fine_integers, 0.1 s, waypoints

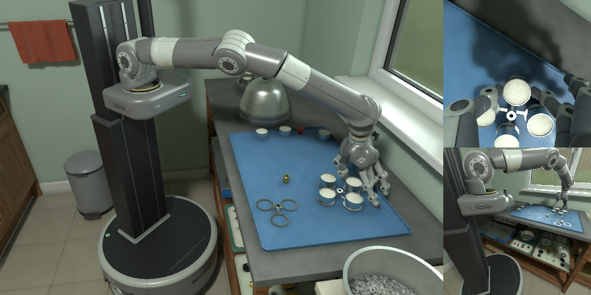R 797 230 822, 5 17 -98, 96 -29 0, 47, tips 0 -37 176, 30 94 176, 0 33 178, -30 103 173. Base. Camera 980 -709 1508, -52 66 -54, 79 61 -2
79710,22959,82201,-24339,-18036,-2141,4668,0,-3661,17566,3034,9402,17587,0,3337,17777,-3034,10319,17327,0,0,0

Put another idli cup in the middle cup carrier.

79661,22884,82303,-24406,-18067,-2203,4818,0,-3815,17566,3034,9410,17580,0,3492,17777,-3034,10538,17209,-4,0,-5
